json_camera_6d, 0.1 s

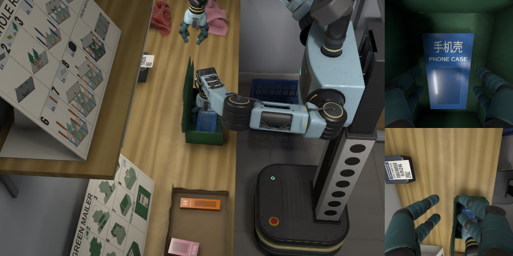R 3 -352 1768, -10 60 79, 99 16 0, 30, tips 19 -23 131, 19 23 131, -19 23 131, -19 -23 131. L 60 -46 1823, 3 62 78, 99 8 -11, 87, tips 19 51 131, 19 -51 131, -19 -51 131, -19 51 131. Base. Camera 2235, -3 -62 -78
{"right": {"position": [0.003, -0.352, 1.768], "rotation": [0.132, -0.780, 0.611, 0.986, 0.165, -0.002], "gripper": 0.030, "thumb": [0.019, -0.023, 0.131], "index": [0.019, 0.023, 0.131], "middle": [-0.019, 0.023, 0.131], "ring": [-0.019, -0.023, 0.131]}, "left": {"position": [0.060, -0.046, 1.823], "rotation": [0.127, -0.779, 0.614, 0.991, 0.078, -0.105], "gripper": 0.087, "thumb": [0.019, 0.051, 0.131], "index": [0.019, -0.051, 0.131], "middle": [-0.019, -0.051, 0.131], "ring": [-0.019, 0.051, 0.131]}, "base": [0.000, 0.000, 0.000]}

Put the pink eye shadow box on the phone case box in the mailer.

{"right": {"position": [0.003, -0.352, 1.768], "rotation": [0.131, -0.782, 0.610, 0.986, 0.165, -0.001], "gripper": 0.029, "thumb": [0.019, -0.023, 0.131], "index": [0.019, 0.023, 0.132], "middle": [-0.019, 0.023, 0.132], "ring": [-0.019, -0.023, 0.131]}, "left": {"position": [0.057, -0.075, 1.766], "rotation": [0.161, -0.775, 0.611, 0.986, 0.105, -0.127], "gripper": 0.087, "thumb": [0.019, 0.052, 0.131], "index": [0.019, -0.052, 0.131], "middle": [-0.019, -0.051, 0.131], "ring": [-0.019, 0.052, 0.131]}, "base": [0.000, 0.000, 0.000]}
